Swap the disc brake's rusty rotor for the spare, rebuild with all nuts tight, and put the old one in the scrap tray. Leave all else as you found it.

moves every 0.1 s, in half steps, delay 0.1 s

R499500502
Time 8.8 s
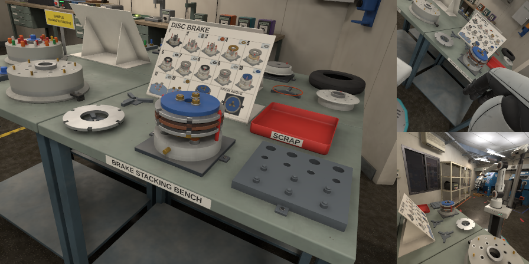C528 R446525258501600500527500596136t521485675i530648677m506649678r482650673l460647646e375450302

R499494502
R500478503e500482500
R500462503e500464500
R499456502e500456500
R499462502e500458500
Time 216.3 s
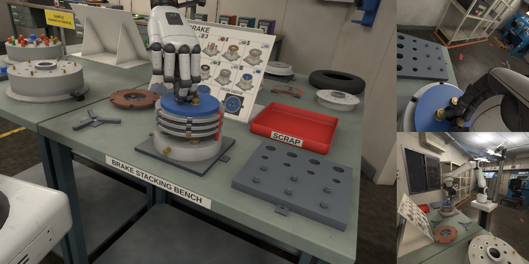C528 R495556410500600500537500407017t521547677i534586678m509586678r486557594l470555585e442453351

R500502500500516500500t500506500m500499500
R500502500500524500500t501503499i499500500m500498499
R502502501500556500500t501507498i499499499m500495498r500500498l501500499
R503502500500588500500t502514495i499495498m499491496r500500496l501500496
R504502498499604502500t503522491i498489496m499487494r500500496
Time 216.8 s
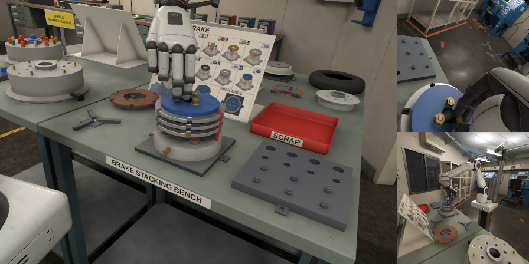C528 R496556410501600500494500400008t520554676i533582677m509585678r486557592l470555583e448458357

R504502498500606503500t505524491i498489496m499486494r500500496l501501496
R502502497502608501500i498489496m500485493r500500496l501501496
R499502494502608501500t508522492i498491497m499482492r500500496
R497504498503606502500t504519493r500501496l500501497
R498504499504598501500i499496499m498480491r500501496l500501497
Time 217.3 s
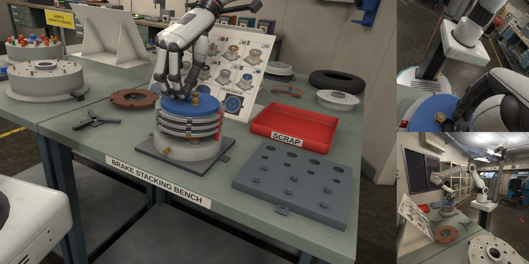C528 R497555409501600499412500452001t519558674i533575675m508587679r486557586l470557577e461462354

R498504499504564501500
R497506500503524502500t507516494i499499499r500501496l500501497
Rt504512495i499496498m500486494
Rr499502498l500501498
Ri498496499m500489495l500501499
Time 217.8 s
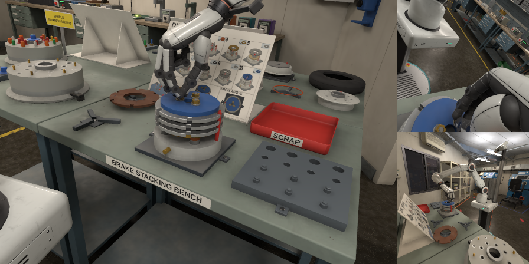C528 R497555409500600500402500478000t520565672i533575675m508583677r486559581l469559573e462460350

R499506502t503506498i499499500m500492497r500500502l500500501
R499504502t502493502i500506502m501498499l501498505
R499496502t501483504i501510502m501503500r500499507l501497510
R500490503501498498500t501482504i501511502m501504500r500499506l501498506
R502484504501480498500t500485503i500509502m500505501
R505478504500456500500t500495501i500503501m500502501r500500503l500500503
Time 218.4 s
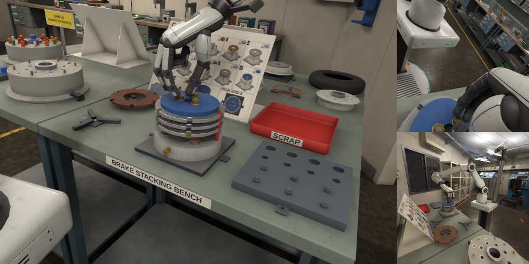C528 R497553410500600500404500472018t521547676i534587678m509587678r486558588l470556581e462460350

R508484506500434500500r500500503
R511494508500416500500i500499500m500499500r500500503
R511498508498404499500r500500503l501500501
R513500510497398498500
R513498510497396498500r500499502
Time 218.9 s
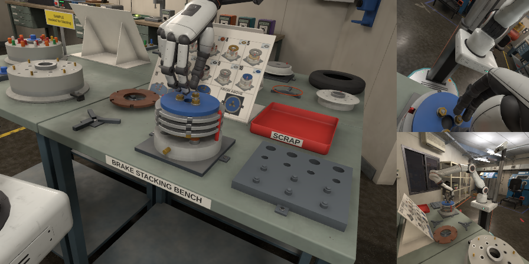C528 R501551412500600502453501412020t521546677i534587678m509587678r486558593l470556584e457463359

R513498510498396499500
R513496510498396499500
R513496510498396496500
R510496510500408497500
R507496508500426497500
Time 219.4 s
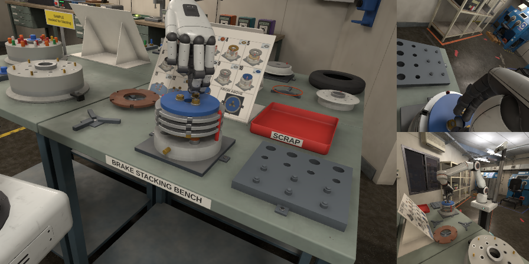C528 R504551415499600500545501411020t521546677i534587678m509587678r486557594l470556584e444455353

R505502504500454497500
R503510500501482498500
R501516498
R500516497
R498514499
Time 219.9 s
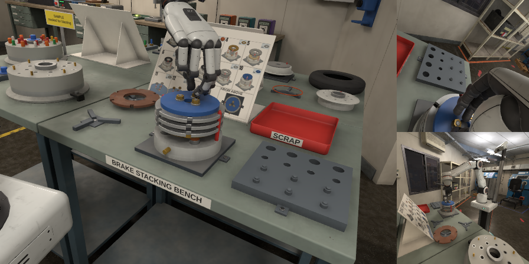C528 R505554416500600500563500422020t521546677i534587678m509587678r486557594l470556584e442453350

R498510499
R500504497
R500500497
hold
hold
R498500499500506500500t500504500i500495500m500496500
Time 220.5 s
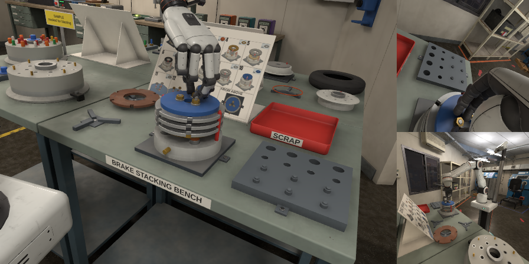C528 R505556416500600501562501422019t521546677i534587678m509587678r486557594l470556584e442453351

R498502499500512500500t500506500i500494500m500494500
R500502500498516499500i500494500
R500502500498524499500t501504499i500498499m500497498
R500502500500552500500t502512496i499494498m500493496r500501497l500500498
R503502500500582500500t503520492i498491496m499488494r500500496l501500496
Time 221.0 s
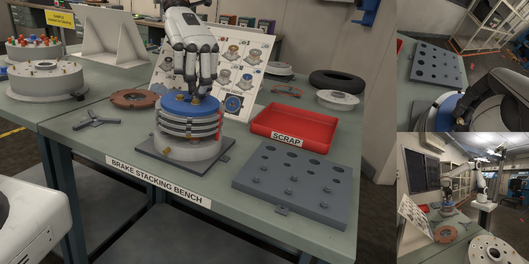C528 R505556416501600500541500409008t521552676i534580678m509584678r486557593l470556584e446457356

R504502501500598500500t502522492i498489496m499487494r500500496
R504502498500600500500t504521492m499486494r500500496l501501496
R502502497502600501500t506521492m499483492r500500496l501501496
R502502497503600502500t509521492m499482492r500500496
R500504497502600504500t509520493m499479490r499501496l500501497
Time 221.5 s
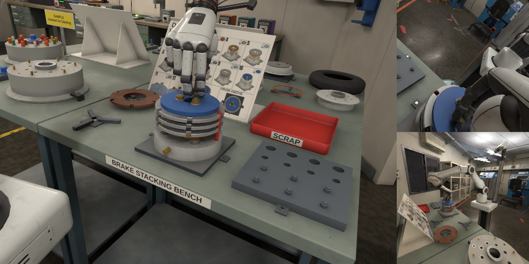C528 R507555416502600500452501412000t520562672i533572675m509587680r487557586l471557577e461470364

R498508499502592504500t504515495i499496499m499482492r499501496l500501497
R500510500502558501500
R502510501502522501500r500501497l500501497
Rt503510496i498495498m500489495
Rt503508497i498496499m500490496r500502498l500501498
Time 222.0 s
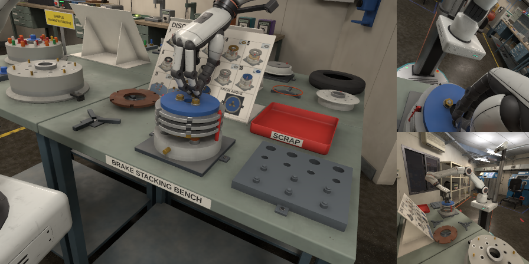C528 R506555416500600499418500442000t520564672i533574676m509581678r486558581l469559573e467471361

Rt503505498i499498499m500492496l500501499
R501508498t501486505i502514505m500509502r500500502l501499502
R501504498t500449508i503544507m501538504r500499506l501499505
R503496500t498431506i504560504m500558503r500498511l502496508
R502492501t501425499i499549498m500555498l501498509
R493478500500494500500t502462494i497532493m500553496r500500506
